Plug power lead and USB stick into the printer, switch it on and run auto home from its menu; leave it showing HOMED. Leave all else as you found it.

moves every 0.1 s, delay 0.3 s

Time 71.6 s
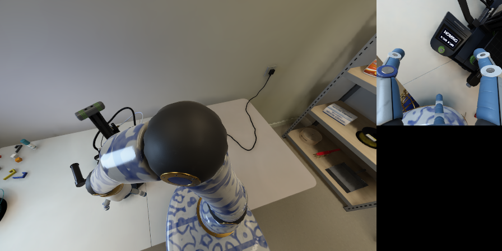C550 R435655292485598514564499577142t500418646i571541647m429541647e500534276

hold
hold
hold
hold
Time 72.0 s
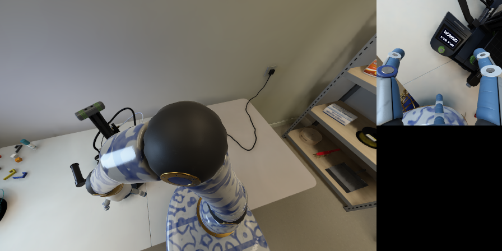C550 R435655292485598514564499577142t500418646i571541647m429541647e500534276

hold
hold
hold
hold
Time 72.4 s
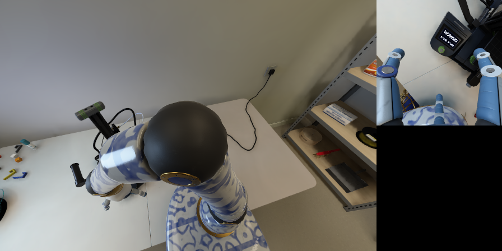C550 R435655292485598514564499577142t500418646i571541647m429541647e500534276

hold
hold
hold
hold
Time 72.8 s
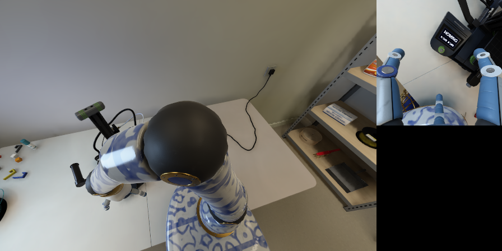C550 R435655292485598514564499577142t500418646i571541647m429541647e500534276

hold
hold
hold
hold
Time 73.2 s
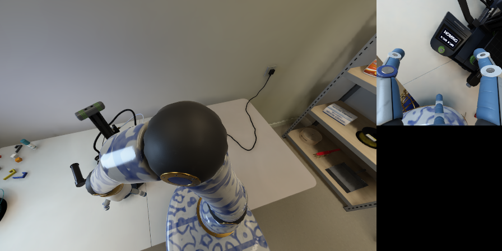C550 R435655292485598514564499577142t500418646i571541647m429541647e500534276

hold
hold
hold
hold
